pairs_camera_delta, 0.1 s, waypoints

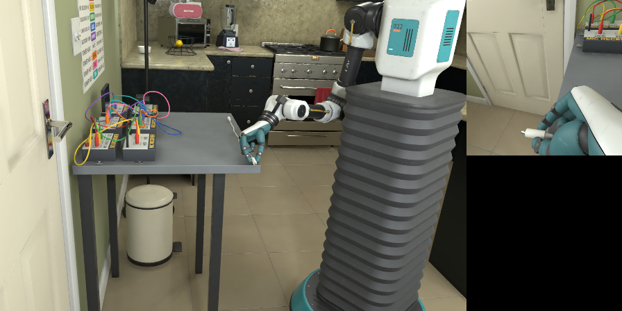R 63 10 1341, 5 93 -35, -99 0 -16, 0, tips 15 35 124, 16 58 126, 7 44 66, -9 40 59, -21 40 53. Base. Camera 1338, 6 -94 -34

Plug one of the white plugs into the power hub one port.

position x=+0 y=-2 z=-1 grip=-1 thumb thumb_x=+0 thumb_y=+9 thumb_z=-3 index index_x=+1 index_y=-9 index_z=-3 middle middle_x=+0 middle_y=+0 middle_z=-2 ring ring_x=-1 ring_y=+1 ring_z=-1 little little_x=+0 little_y=+1 little_z=-1 | base forward=+0 left=+0 turn_left=+0.0
